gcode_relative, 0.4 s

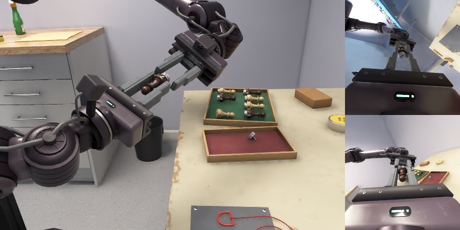R 444 284 193, -12 98 18, 90 18 -39, 26. L 441 320 198, 13 -98 -14, 80 19 -57, 31. Camera 803 -10 350, -67 61 -43, 69 72 -5

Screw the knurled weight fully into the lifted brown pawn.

T1 G91 G1 X0.2 Y0.3 Z-0.2 A13.2 B-48.8 C-13.2 S0.0
T2 G91 G1 X0.0 Y0.1 Z-0.4 A-5.2 B49.7 C4.8 S30.9
